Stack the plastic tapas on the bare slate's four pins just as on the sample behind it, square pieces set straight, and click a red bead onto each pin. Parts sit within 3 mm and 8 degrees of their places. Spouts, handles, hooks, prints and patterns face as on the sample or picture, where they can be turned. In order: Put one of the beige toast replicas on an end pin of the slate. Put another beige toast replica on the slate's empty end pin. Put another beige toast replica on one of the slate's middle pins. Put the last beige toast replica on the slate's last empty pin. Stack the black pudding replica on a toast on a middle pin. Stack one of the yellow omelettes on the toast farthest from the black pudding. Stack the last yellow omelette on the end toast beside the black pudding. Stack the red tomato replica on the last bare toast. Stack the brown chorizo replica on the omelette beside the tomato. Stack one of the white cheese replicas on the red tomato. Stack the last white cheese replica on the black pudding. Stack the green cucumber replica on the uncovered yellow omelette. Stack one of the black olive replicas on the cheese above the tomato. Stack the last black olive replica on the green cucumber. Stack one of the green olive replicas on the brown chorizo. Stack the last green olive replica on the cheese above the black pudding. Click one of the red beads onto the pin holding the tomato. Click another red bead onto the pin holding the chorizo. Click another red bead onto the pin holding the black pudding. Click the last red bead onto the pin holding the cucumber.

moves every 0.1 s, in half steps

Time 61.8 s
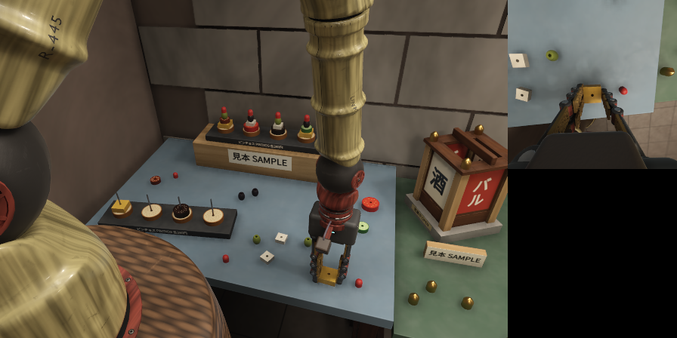C535 R532664383499600500592500462036e512494363

R497498499502500499494
R496498500
hold
hold
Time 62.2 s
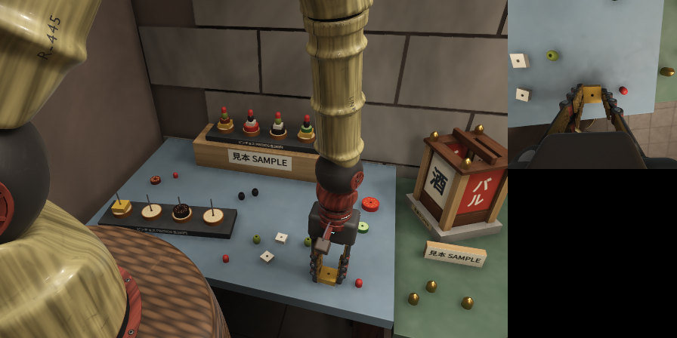C535 R532664383500600501592500462035e512494363

Re507500514
R497498499500500500500
hold
hold
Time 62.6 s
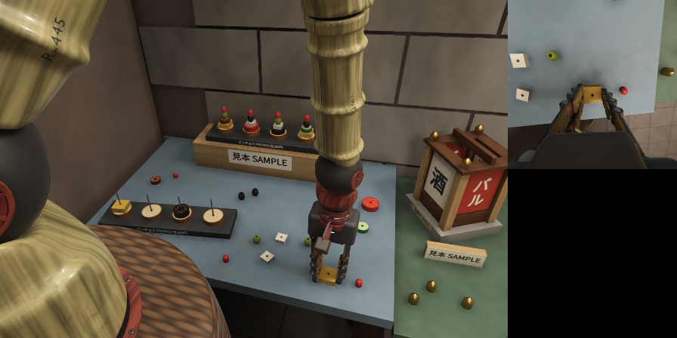C535 R532664383500600500592500462035e513494364

R497484499
R494468502
R479448512500498500500
R459436526500496500500
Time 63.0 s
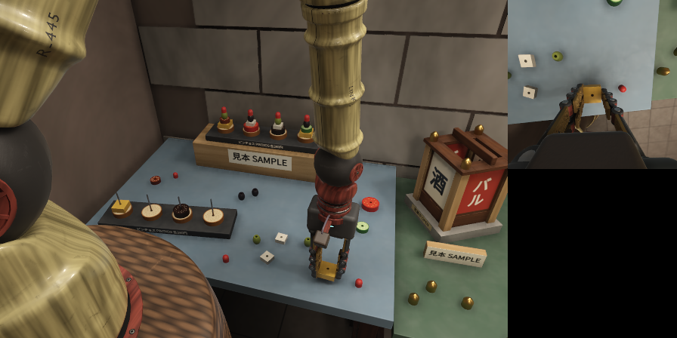C535 R531659384500600500593500462035e510489363

R435438543500494500500
R418448554500492500500
R409458560500492500500
R407460560501492502500
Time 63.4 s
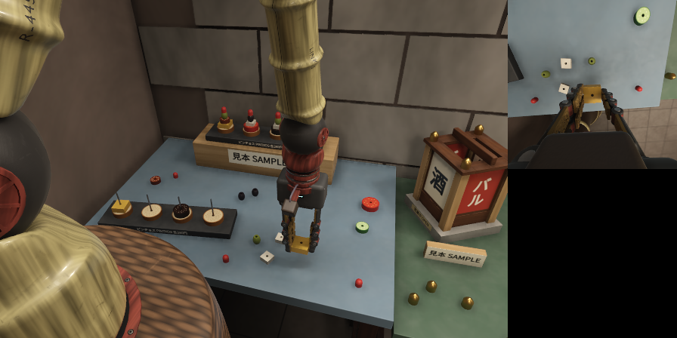C535 R516648394501600500594499467035e496479369

R407464560501492502500
R405466561501492502500
R406470563501492502500
R406470563501492502500
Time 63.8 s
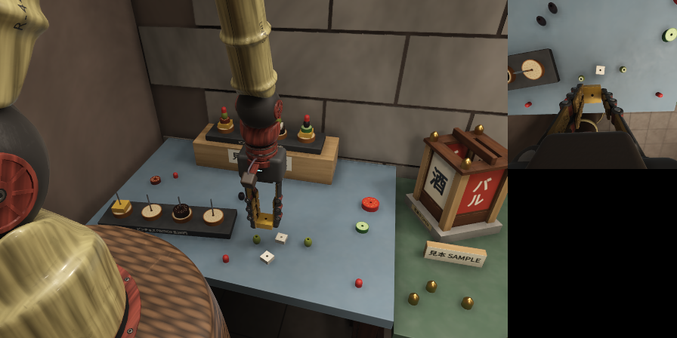C535 R497642407501600500596499472035e481474375

R404474564501492502500
R406476563501492502500
R409480560501492504500
R418486554501492504500
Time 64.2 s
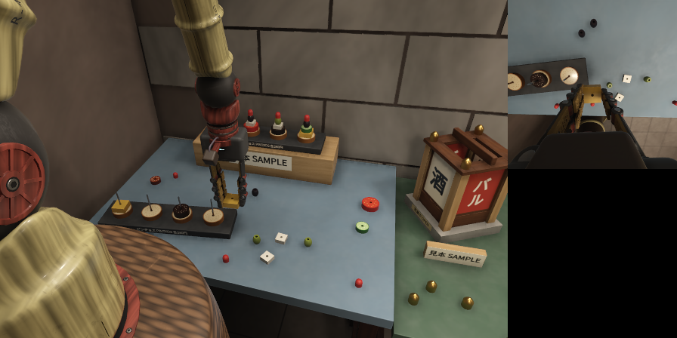C535 R477637420501600500597499478035e466471380

R431492545501492502500
R448498537501494502500
R466504523501496502500
R483508511501496502500
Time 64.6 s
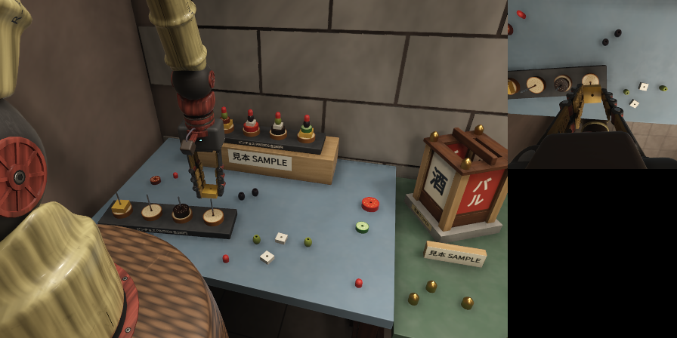C535 R466637428500600500598500482035e458473383

R494504502
hold
hold
hold
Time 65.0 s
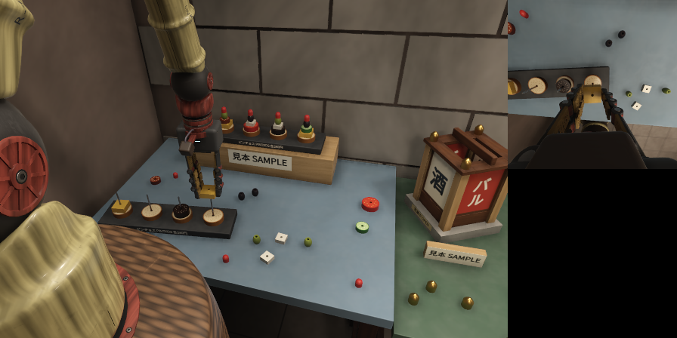C535 R465638428500600500599500483035e458474384

hold
hold
R503498497
hold
hold
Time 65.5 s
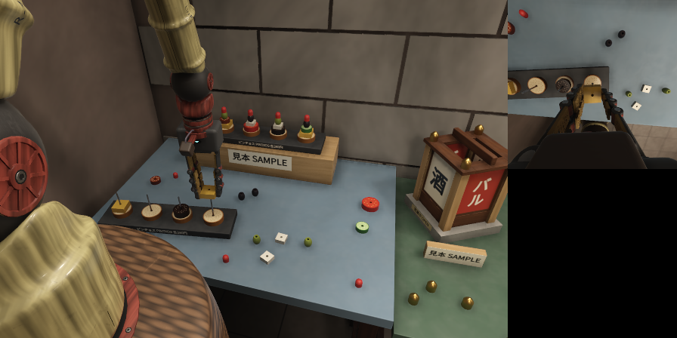C535 R465638428500600500599500483035e458474384

R503496497
hold
hold
R501504497
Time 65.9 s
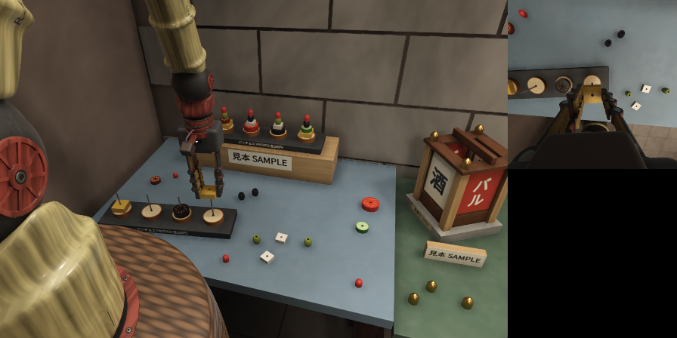C535 R465638428500600500599500483035e458474384

R501510497
R500516496
R501518497
R500532496
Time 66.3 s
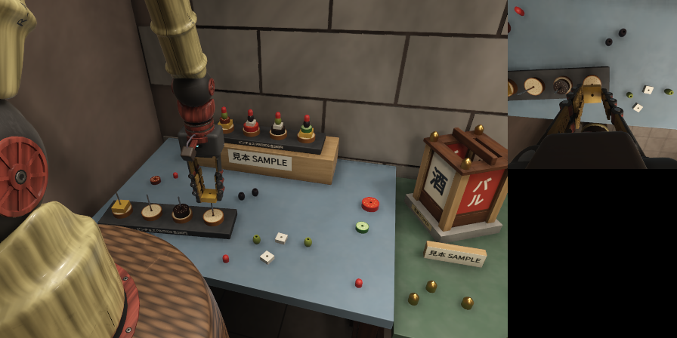C535 R465642428500600500599500483035e459477385

R501546497
R499554498
R499550498
R501536497
